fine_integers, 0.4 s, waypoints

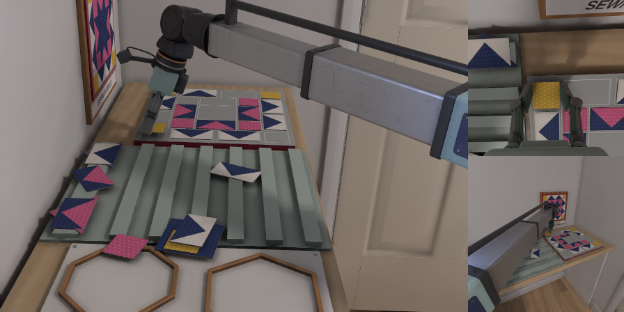R 992 -15 40, 25 22 -94, 64 -76 0, 50. Base. Camera 141 730 510, 57 -70 -44, -76 -65 4
99170,-1485,3978,-28036,-10235,-4802,5020,0,0,0

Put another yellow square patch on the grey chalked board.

99116,-1473,3054,-28023,-10283,-4807,6520,-30,-27,0
